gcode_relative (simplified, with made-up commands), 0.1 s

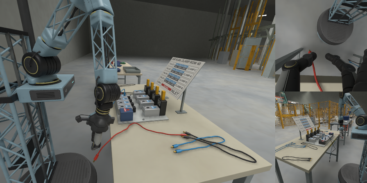R 332 -310 861, -25 12 -96, -6 99 14, 26, tips 0 -26 176, 30 125 157, 0 23 178, -30 125 157. Base. Camera 377 -852 1309, 27 91 -32, 96 -27 5

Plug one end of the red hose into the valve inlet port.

G91 G1 X-2.9 Y-3.5 Z-4.4 A-4.7 B-1.2 C-1.6 S25.7
